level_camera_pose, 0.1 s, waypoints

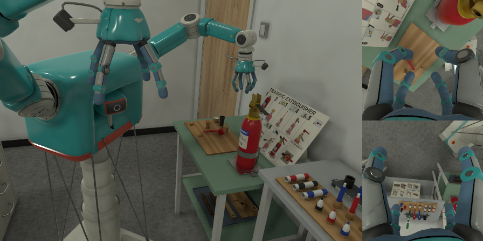R -91 145 454, 0 100 0, 39 0 92, 126, tips 0 -73 123, 72 0 123, 0 72 123, -72 0 123. L 294 359 1141, 8 100 -4, 16 -5 -99, 50, tips 0 35 123, 28 0 123, 0 -29 123, -30 0 123. Base. Camera 683, 2 42 91, 100 -4 0
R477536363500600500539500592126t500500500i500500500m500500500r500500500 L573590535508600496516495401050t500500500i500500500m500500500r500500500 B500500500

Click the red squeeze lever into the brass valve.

L567605545510599495519493402028t500492498i490500497m500511497r511500497 B501500499
